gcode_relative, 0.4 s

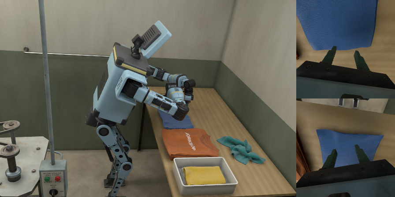R 366 -23 897, 3 2 -100, -33 95 1, 56. L 533 32 897, 3 -3 -100, 29 96 -1, 56. Base. Camera -202 -1791 1981, 19 86 -47, 98 -16 11

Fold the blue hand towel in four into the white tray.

T1 G91 G1 X1.3 Y17.8 Z-14.1 A-1.0 B1.1 C-11.7 S55.9
T2 G91 G1 X7.3 Y-23.4 Z-14.8 A0.6 B1.3 C11.6 S55.9
